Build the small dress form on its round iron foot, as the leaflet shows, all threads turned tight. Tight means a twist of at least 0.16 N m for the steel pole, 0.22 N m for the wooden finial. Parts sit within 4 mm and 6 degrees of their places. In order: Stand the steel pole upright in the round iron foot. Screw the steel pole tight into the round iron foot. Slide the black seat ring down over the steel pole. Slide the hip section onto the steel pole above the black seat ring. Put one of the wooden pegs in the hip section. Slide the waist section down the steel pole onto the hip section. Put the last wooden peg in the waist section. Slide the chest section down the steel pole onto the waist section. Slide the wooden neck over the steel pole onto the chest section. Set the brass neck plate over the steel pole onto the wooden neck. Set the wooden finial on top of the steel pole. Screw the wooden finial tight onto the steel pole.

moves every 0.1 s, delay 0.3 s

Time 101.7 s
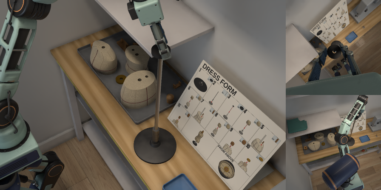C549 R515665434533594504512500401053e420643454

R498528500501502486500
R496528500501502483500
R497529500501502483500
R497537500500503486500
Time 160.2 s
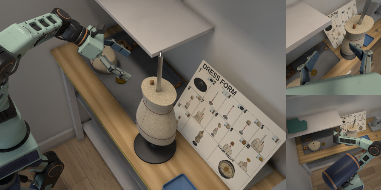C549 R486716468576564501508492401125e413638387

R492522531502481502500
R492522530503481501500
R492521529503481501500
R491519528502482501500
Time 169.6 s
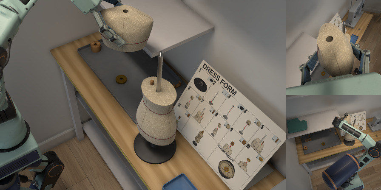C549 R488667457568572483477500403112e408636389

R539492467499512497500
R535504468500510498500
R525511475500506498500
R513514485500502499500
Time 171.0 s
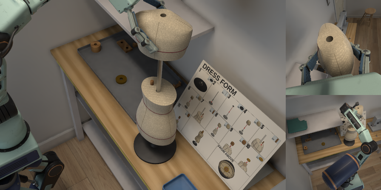C549 R514656435564568464451500413112e409633400

R499519500500501500500
R499520499500504500500
R500522500500507500500
R500525501500511500500
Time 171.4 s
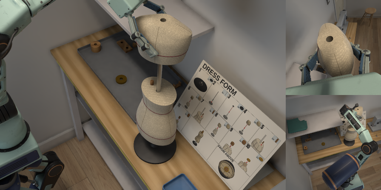C549 R514661435564567464451500413112e408633399

R500526500500515500500
R500524500501517500500
R501524499501518500500
R501525499500518501500
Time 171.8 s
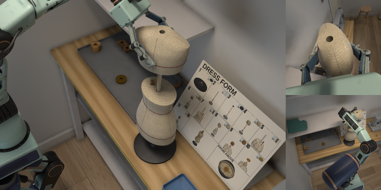C549 R514671435560567457442500419112e410633403

R500525500499517501500
R500526500500516500500
R500527500500513499500
R499525499500508500500e511507510
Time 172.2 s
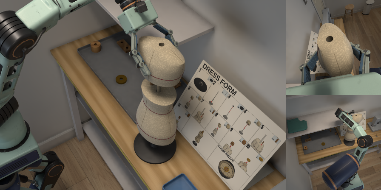C549 R514682434546568443422500437112e423637409

R499521500500504500500e504503507
R499515500e503502502
R500513500e503501499
R500512500
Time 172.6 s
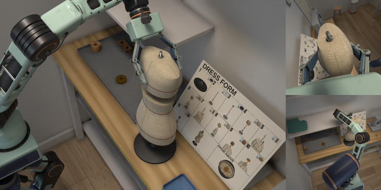C549 R514694434534567434411500454112e433642414

R500510500
R500506500
hold
hold
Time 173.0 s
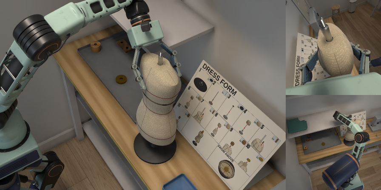C549 R514700434534567434411501455112e434643414

hold
R500502500500500501526
hold
hold
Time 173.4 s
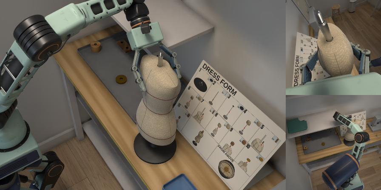C549 R514701434534567434411501455112e434643414

hold
hold
hold
hold
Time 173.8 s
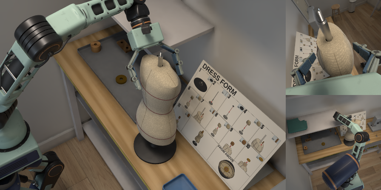C549 R514702434533568434411500455138e434644414

hold
R500498500
R500493500e500493500
R500486500e500486500
R500480500e500481500
R500476500e499479501
R500475500e499478501
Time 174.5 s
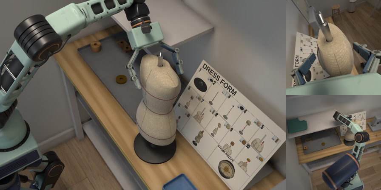C549 R514701434533568434411500455138e434642414

R500477500e500479500
R500479500e500479500
R500481500e500480500
R500481501e500480500
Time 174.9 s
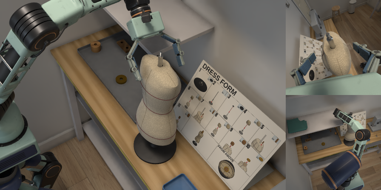C549 R514690434533568434411500455138e434634414

R500480500e500480500
R500481500e500480500
R500481500e500480500
R500481500e500480500
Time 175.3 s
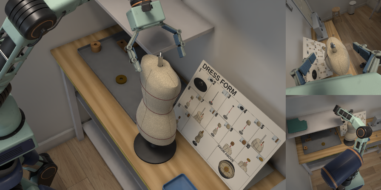C549 R514681434533568434411500455138e434624414

R500482500e501480499
R500487500e502482499
hold
hold
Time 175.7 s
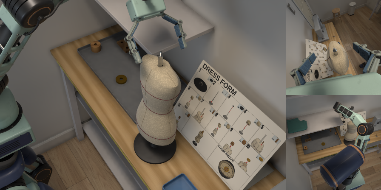C549 R514673434533568434411500455138e434616414

hold
R500498500
hold
R499499501
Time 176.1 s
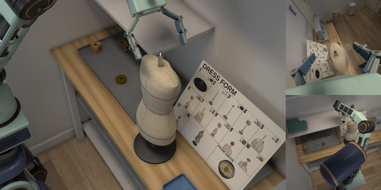C549 R514670434533568434411500455138e435611414

R495495507500500499500
R488490516500498499500
R478494526499494499500
R469502531497490498500
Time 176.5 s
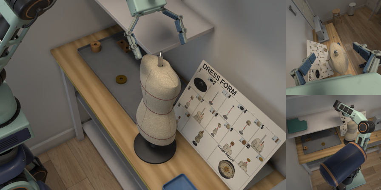C549 R514669434533568434411500455138e434611414

R465511532497487498500e480488506
R463518532497485499482e481490504
R465522529497485499500e484492505
R467524530498485500464e487493507
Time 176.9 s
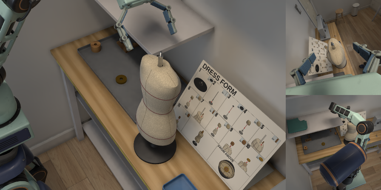C549 R505668444541565436415501447138e428607417

R468526531499485501500e492496507
R468527532499484501466e496498508
R470527532499484501500e501501509
R471528534500483502477e506503511
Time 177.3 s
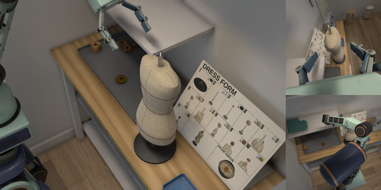C549 R490677457556561444429500429117e421603420

R474529535500483502500e510506513
R476529536500483503500e513508516
R478530536500483503500e515510517
R480530536501483502500e516512518
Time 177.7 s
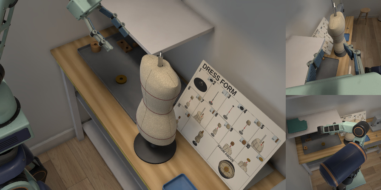C549 R476689472568560459449498414078e421604424

R482530536501482502500e516514519
R483530537500482503500e516515520
R485530536500482503500e516516520
R486530536501481502500e516517520
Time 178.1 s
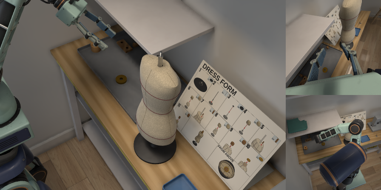C549 R466702487575562477473497404066e428608433

R487530536501481502500
R488530535501482502500
R489531535501482502500
R490530535501482502500
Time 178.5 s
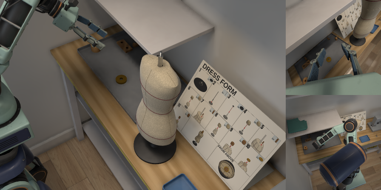C549 R459715503577564498500496400066e435616443

R490529535501482502500e515523514
R490530535501481502500
R490530535501481502500
R491529535501482501500
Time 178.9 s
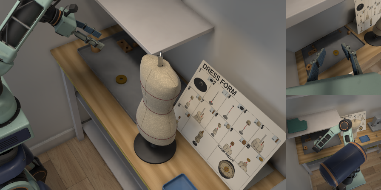C549 R454728519573566518527497404066e440624452

R491529535501482501500
R492530535501482502500
R492530535501481502500
R492531536501481501500
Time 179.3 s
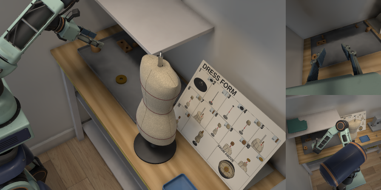C549 R450742534564567537552498414066e446635459

R492530536500481501500
R493530536500482501500
R495529535500483501500
R495528533500483501500
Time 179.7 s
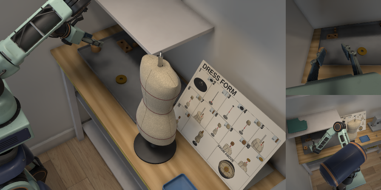C549 R446755550551568553573499432066e450646465

R497521526500486500500
R499513517500491500500
R500506509501495501500
R501502504
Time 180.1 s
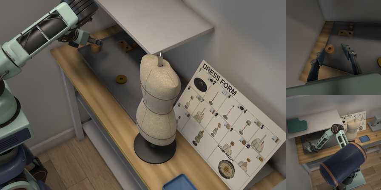C549 R442768565535569564588499453066e452658469

hold
R501500501500500500500
hold
hold
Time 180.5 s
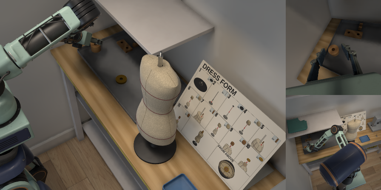C549 R442772570529569567592500461066e453662470

hold
R500508504
R500516508500499500500
R501520509
R502518507500499500500
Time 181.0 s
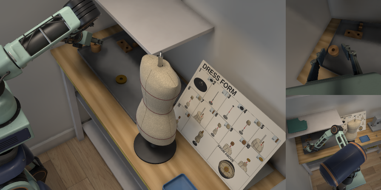C549 R442772570529569567592499461066e453662470

R502514505
R501510504
R500505502
hold
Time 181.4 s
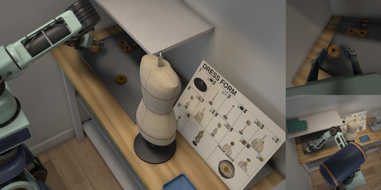C549 R442780574528569567593500462066e452669473

hold
R500501501500500500460
R500501501500500500460
R500501500500500500460
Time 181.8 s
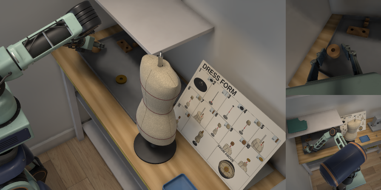C549 R443782575528569567593500462066e452672474

R500500500500500500460
R500500500500500500490
R500500500500500500490
R500499500500500500490
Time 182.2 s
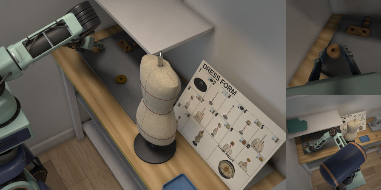C549 R443783575528569567593500462049e452672474

R500494500
R500489500
R500491500
hold
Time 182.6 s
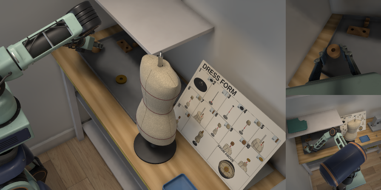C549 R443783575527569567593500462048e452672474

hold
R501490494502503499500
R502478486504506498500
R503468476505509497500
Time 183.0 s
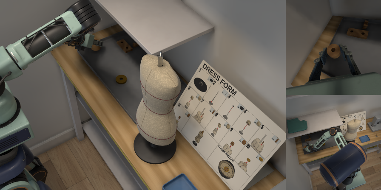C549 R443779575527569567593500462048e452669474

R503464469505512497500
R503463464504514498500
R503462462503514499500
R504463461501513500500
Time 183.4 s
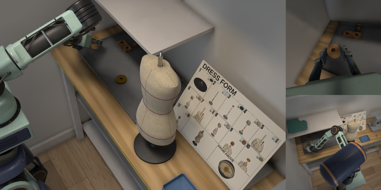C549 R443771569534565568589500455048e454665469

R505464461499513501500
R505464461498513502500
R505464461498513503500
R507464461497513503500
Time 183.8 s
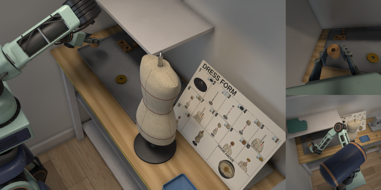C549 R444755552548561563579501439048e455652462

R509463461497513503500
R510463462497512502500
R512463462498512501500e478461463
R514463463498512501500e475464460
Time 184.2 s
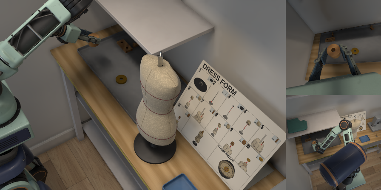C549 R447739535556565552566502425048e451635450

R516463464498511501500e471466460
R518463465498511500500e466468460
R519463465499511499500e465473461
R521463466499510498500e467480461
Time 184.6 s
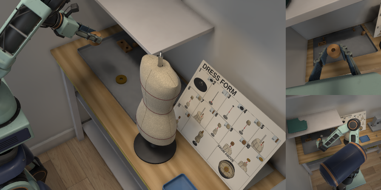C549 R452723519562568539552502415048e441618433

R523462466499510497500e472486462
R524464467499510497500e482494464
R524464468500510497500e489501465
R525464468500510496500e495505466
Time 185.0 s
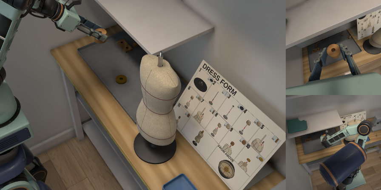C549 R460707503568568528539500408048e427606415

R526464468500510496500
R527464468500510496500
R528464468500510496500
R527466468500509496500
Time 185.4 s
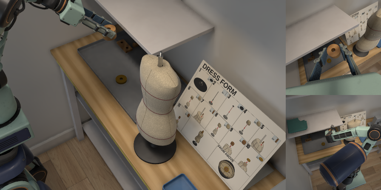C549 R470692489574565518525498403048e422606398

R528466467500509496500
R528467467500508497500
R528468466500508497500
R528470465500508498500
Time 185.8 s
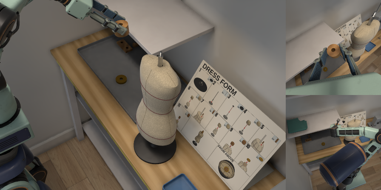C549 R482676475578562507512497401048e421610385

R528472464501507500500
R529476461501506502500
R529480459501505504500
R527489459502504506500
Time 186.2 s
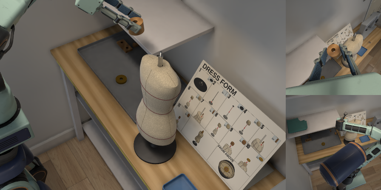C549 R494663460581559498500497400048e419614376

R524499461502503507500
R517507471501502505500
R510510482500501502500
R504507493
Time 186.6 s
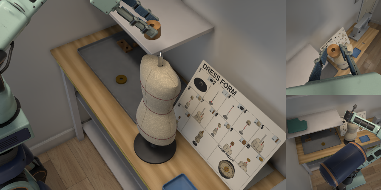C549 R506654443576565494493499400048e418619367

R501503498500500500500
R500501499
hold
R500500500
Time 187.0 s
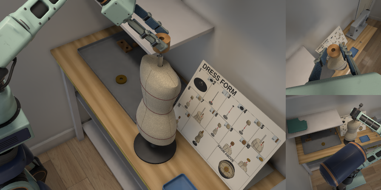C549 R512657434573569493491500400048e419623362

hold
hold
R500505500
R500511500
R500515500
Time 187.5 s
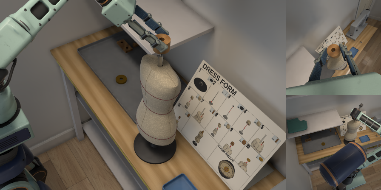C549 R512658434572569494491500400048e419623362

R500516500
R500518500
R500519500
R500518500
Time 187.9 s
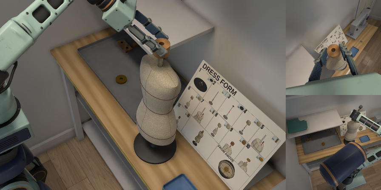C549 R512663434572569493491500400048e419624362

R500518500500500501500
R500515500
R500511500
R500505500
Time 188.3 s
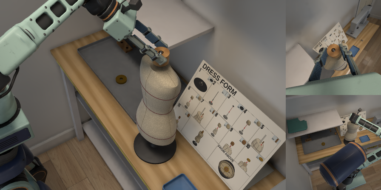C549 R512671433572569493491500400048e420625361

hold
hold
R500501500500500500520
hold
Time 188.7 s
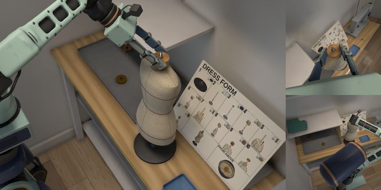C549 R512674433572569493491500400048e420626360

hold
hold
hold
hold
R494496501
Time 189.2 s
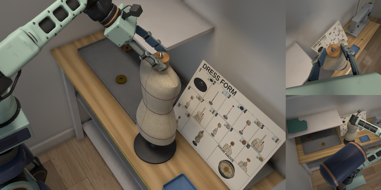C549 R512675434572569493491500400066e420626360

R485490503
R472490507499502501500
R461499514499504503500
R458512522499504504500
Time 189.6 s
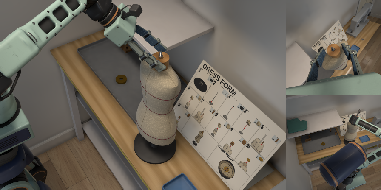C549 R511674434572569493491500400068e420626360

R462524526499503505500
R468532529499501505500e512488523
R474536532500498504500
R479537533501496504500
